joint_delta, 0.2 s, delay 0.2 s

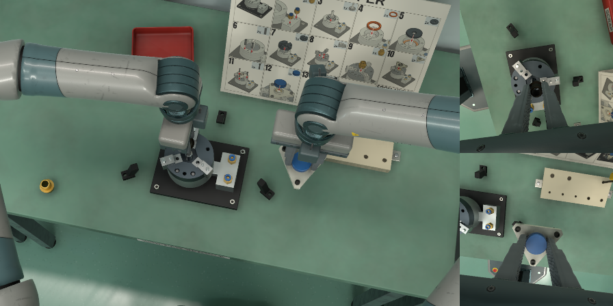R joints 120 32 -118 121 -72 69 83, 501 -137 202, 0 0 -100, -8 -100 0, 37. L joints 104 28 -103 114 98 -79 -10, 525 86 163, 0 0 -100, 100 -8 0, 20. Torso joints 680. Base. Camera 119 -40 1328, 32 3 -95, 13 -99 1

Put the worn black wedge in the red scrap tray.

R501500501500501501499464 L501515497336526471321480 B500500500
